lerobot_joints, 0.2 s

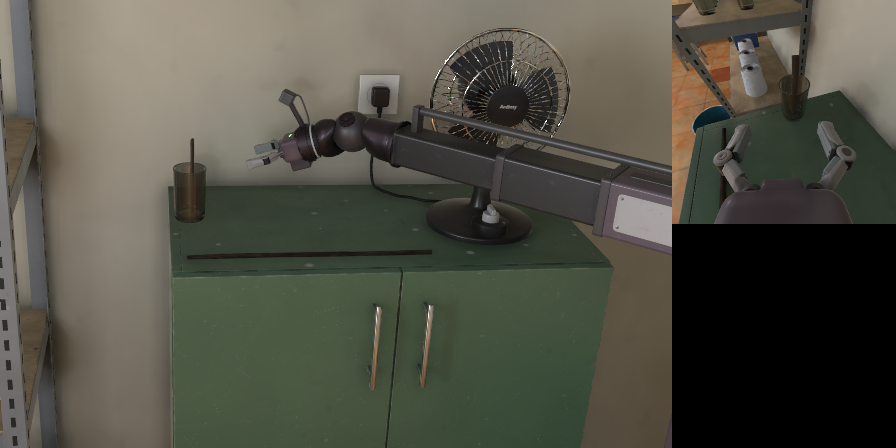R joints 89 158 178 52 -34 123, 157 -976 141, 46 -82 -34, -87 -49 0, 70. Torso joints 508. Camera 1494 124 760, -76 -51 -40, -58 81 6
{"j1.pos": 88.7, "j2.pos": 157.9, "j3.pos": 177.9, "j4.pos": 52.3, "j5.pos": -33.9, "j6.pos": 122.6, "grip.pos": 100, "t1.pos": 507.7}

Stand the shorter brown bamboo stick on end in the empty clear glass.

{"j1.pos": 89.0, "j2.pos": 140.3, "j3.pos": 159.9, "j4.pos": 52.5, "j5.pos": -34.2, "j6.pos": 122.3, "grip.pos": 100, "t1.pos": 507.7}
